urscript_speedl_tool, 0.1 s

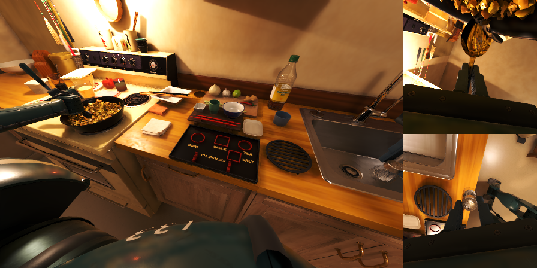R 410 235 165, 0 100 1, 8 1 -100, 28. L -619 273 539, -80 17 58, -55 20 -81, 8. Base. Head 20 42. Camera 421, 0 67 74, 100 0 0

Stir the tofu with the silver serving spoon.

speedl(in_tool([0.000, 0.000, 0.000, 0.00, 0.00, 0.00]), a=5) # right
rq_move(211) # right
speedl(in_tool([-0.020, -0.005, 0.012, 0.11, 0.10, 0.02]), a=5) # left
rq_move(255) # left
set_base([0.000, 0.000, 0.00])
set_head([0.00, 0.00])
